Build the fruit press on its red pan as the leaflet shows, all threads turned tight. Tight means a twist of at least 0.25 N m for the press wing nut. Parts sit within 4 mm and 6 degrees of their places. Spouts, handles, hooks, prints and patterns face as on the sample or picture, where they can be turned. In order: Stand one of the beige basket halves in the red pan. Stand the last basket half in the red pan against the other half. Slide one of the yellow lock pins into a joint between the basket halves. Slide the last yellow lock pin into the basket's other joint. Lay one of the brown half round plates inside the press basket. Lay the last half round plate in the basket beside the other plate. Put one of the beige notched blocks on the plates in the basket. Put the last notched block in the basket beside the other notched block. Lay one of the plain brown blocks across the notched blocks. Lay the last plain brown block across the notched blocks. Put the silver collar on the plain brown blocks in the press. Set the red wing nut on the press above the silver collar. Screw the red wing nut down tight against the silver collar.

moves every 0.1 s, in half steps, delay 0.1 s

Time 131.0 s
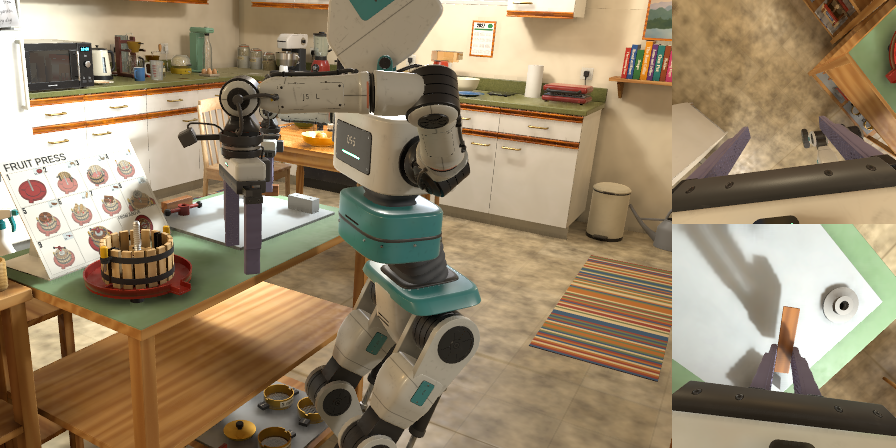C518 R448642776500600501497499600025e523576764 L464601507500600500463500593128e539531512

R461476405498482500500e460504503
R459478406498482500500
R459480404498482500500
R459480404500482500500
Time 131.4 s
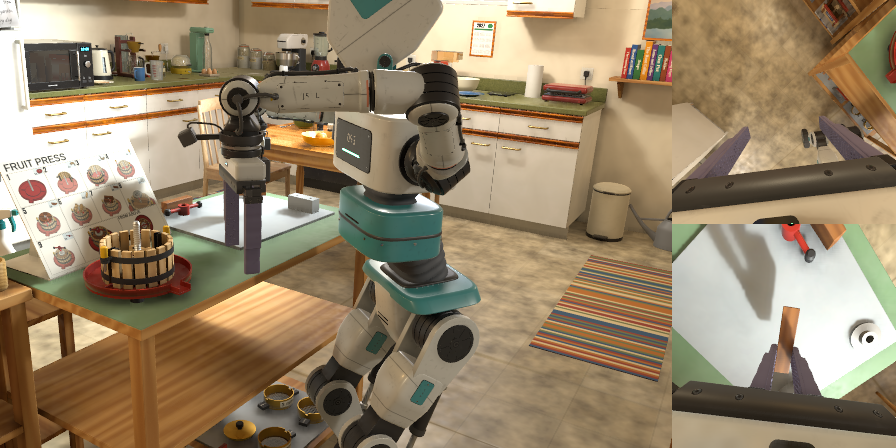C518 R439637755500600500484500599025e515576764 L464601507500600500463500593128e539530512

R461482405500482500500
R461484403498482500500e432500494
R459484404498482500500
R457484404498482500500
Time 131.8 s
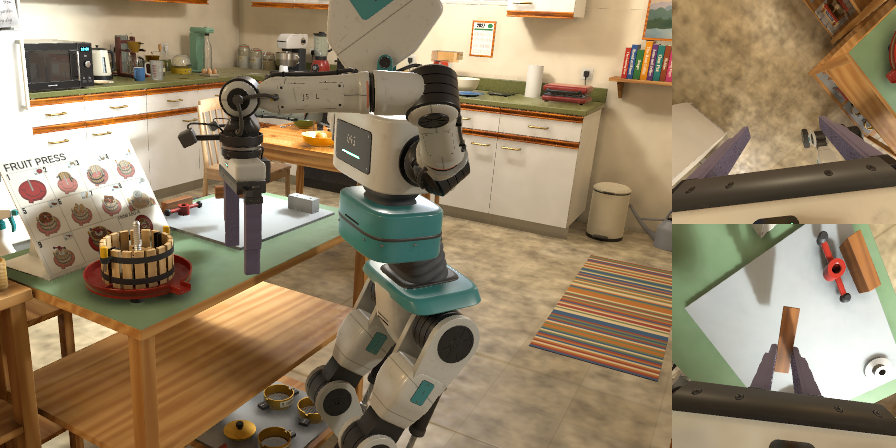C518 R430633733500600500470500595025e501574764 L464601507500600500463500593128e539530512

R459484404500482500500
R461486403500482500500
R461488403498482500500
R459488406498482502500
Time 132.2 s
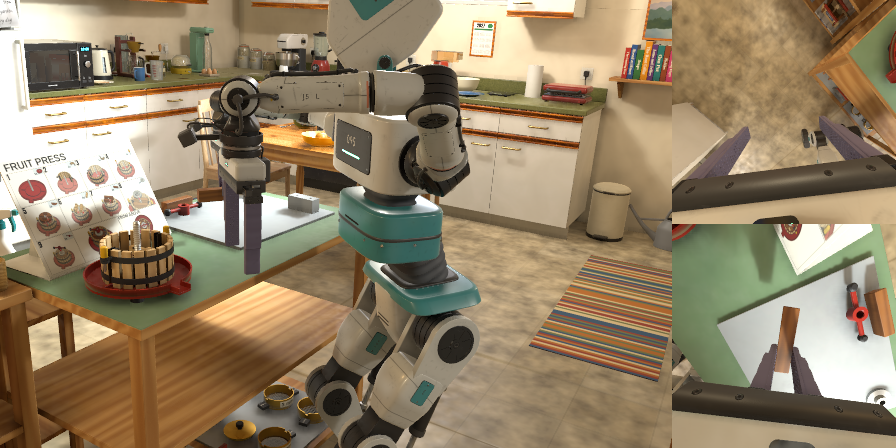C518 R421630712501600500457500590025e482573759 L464601507500600500463500593128e539531512

R459486406498482502500
R459488404498482500500
R459488404500482500500e422486436
R459488404500482502500e430482435
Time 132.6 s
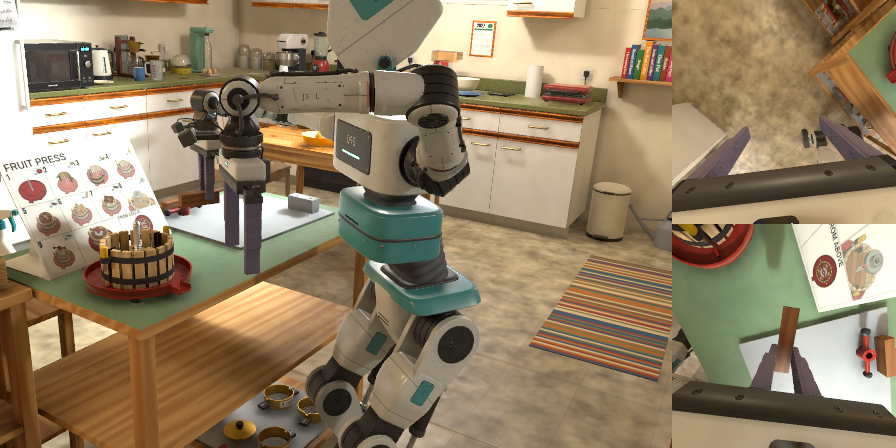C518 R412628691501600500445501584025e464572748 L464601507500600500463500593128e539531512

R459488404498482502500
R461490403498482500500
R459492404498482500500
R459492404500482502500
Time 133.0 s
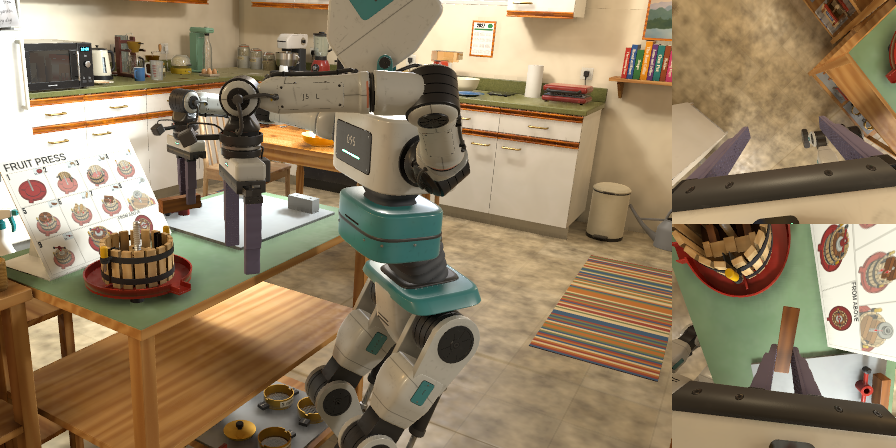C518 R403625669501600500434501575025e449568732 L464601507500600500463500593128e539531512

R459492404500482502500
R459492404498482502500
R459494404498482502500
R459496404498482502500
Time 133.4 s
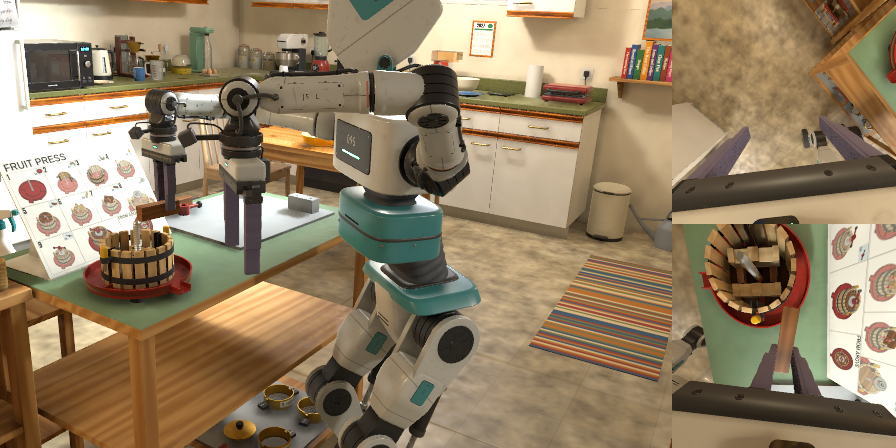C518 R394623648501600500424501565025e438567711 L464601507500600500463500593128e539531512

R459498404500482502500
R462502411500484502500
R466504423498486502500
R474508446498490502500
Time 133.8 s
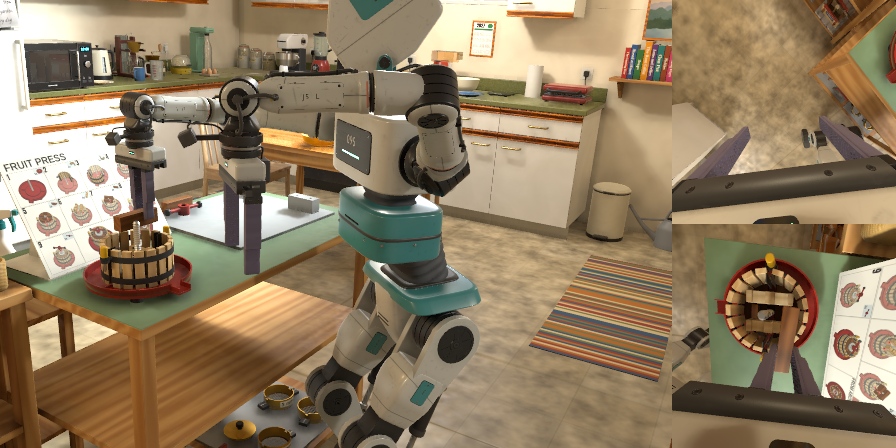C518 R386623628501600500416501555025e434566687 L464601507500600500463500593128e539531512

R484510468498494502500
R492506487
R496502499
hold
